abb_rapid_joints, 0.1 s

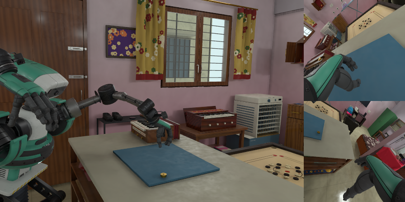R joints 143 90 -65 115 -78 114 -152, 343 -384 318, 0 0 -100, 100 0 0, 96, tips 15 -12 123, 21 106 124, 4 106 125, -13 107 122, -28 104 102. L joints 132 29 -115 82 77 -88 99, 654 189 98, 1 1 -100, -66 -75 -1, 32, tips 15 -23 124, 24 -70 125, 7 -70 125, -10 -40 66, -22 -39 59. Torso joints 144. Base. Camera 719 -963 466, -11 98 -13, 99 11 2
T_ROB_R: MoveAbsJ [143.2,89.5,-65.2,115.0,-78.3,113.5,-152.1], vmax, fine, tool0;
T_ROB_R: g_MoveTo 96.0;
T_ROB_R: Set_thumb [15.0,-12.0,123.1];
T_ROB_R: Set_index [21.1,105.7,124.2];
T_ROB_R: Set_middle [4.0,106.3,125.3];
T_ROB_R: Set_ring [-12.5,106.7,121.6];
T_ROB_R: Set_little [-28.1,104.4,102.2];
T_ROB_L: MoveAbsJ [131.7,29.1,-114.6,82.5,77.0,-88.0,98.9], vmax, fine, tool0;
T_ROB_L: g_MoveTo 32.3;
T_ROB_L: Set_thumb [14.8,-22.9,124.3];
T_ROB_L: Set_index [23.7,-70.4,125.1];
T_ROB_L: Set_middle [6.7,-70.1,124.7];
T_ROB_L: Set_ring [-9.8,-40.4,66.0];
T_ROB_L: Set_little [-21.6,-38.7,59.5];
Set_torso [144.4];
Set_base [0.0,0.0,0.0];

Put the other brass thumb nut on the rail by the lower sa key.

T_ROB_R: MoveAbsJ [143.1,89.7,-65.3,115.1,-78.3,113.3,-152.2], vmax, fine, tool0;
T_ROB_L: MoveAbsJ [128.9,23.1,-112.6,81.2,76.4,-84.2,96.6], vmax, fine, tool0;
T_ROB_L: Set_thumb [15.0,-23.0,124.4];
T_ROB_L: Set_index [23.6,-69.6,125.0];
T_ROB_L: Set_middle [6.6,-69.3,124.7];
T_ROB_L: Set_ring [-9.8,-40.5,66.1];
T_ROB_L: Set_little [-21.3,-39.0,58.9];
Set_torso [145.5];
Set_base [0.1,-0.1,0.0];
